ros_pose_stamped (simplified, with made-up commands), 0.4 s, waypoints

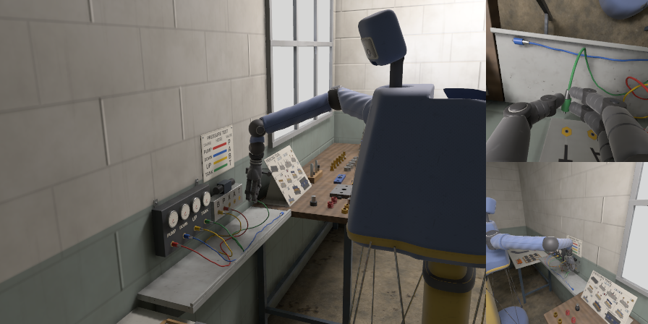R 764 -475 137, 11 -2 -99, -5 100 -3, 7, tips 0 -15 175, 15 13 177, -15 14 177. Base. Camera -99 1441 841, 42 -88 -24, -91 -42 -4
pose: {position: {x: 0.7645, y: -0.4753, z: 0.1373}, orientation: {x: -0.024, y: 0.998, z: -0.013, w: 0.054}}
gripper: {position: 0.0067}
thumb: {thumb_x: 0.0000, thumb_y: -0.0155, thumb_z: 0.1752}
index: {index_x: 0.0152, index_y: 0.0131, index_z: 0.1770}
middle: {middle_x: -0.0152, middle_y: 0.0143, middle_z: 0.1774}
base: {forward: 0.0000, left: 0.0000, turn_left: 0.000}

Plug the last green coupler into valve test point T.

pose: {position: {x: 0.7888, y: -0.4670, z: 0.1407}, orientation: {x: -0.046, y: 0.999, z: -0.003, w: 0.020}}
gripper: {position: 0.0000}
thumb: {thumb_x: 0.0000, thumb_y: 0.0156, thumb_z: 0.1578}
index: {index_x: 0.0152, index_y: -0.0104, index_z: 0.1655}
middle: {middle_x: -0.0152, middle_y: -0.0107, middle_z: 0.1657}
base: {forward: -0.0001, left: 0.0000, turn_left: -0.001}
